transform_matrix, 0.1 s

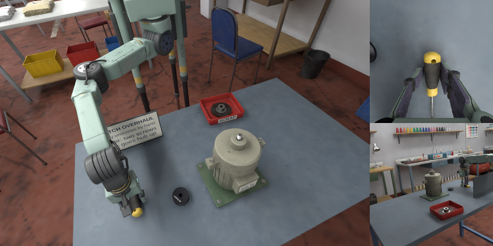R 805 -259 20, 0 0 -100, 8 -100 0, 41. Base. Camera 1074 -124 628, -66 16 -74, 32 95 -8
matrix: 0.997 0.082 -0.002 0.805 0.082 -0.997 0.001 -0.259 -0.002 -0.001 -1.000 0.020; gripper: 0.041
base: 0.000 0.000 0.000

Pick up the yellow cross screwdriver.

matrix: 0.997 0.082 -0.002 0.805 0.082 -0.997 0.000 -0.259 -0.002 0.000 -1.000 0.020; gripper: 0.030
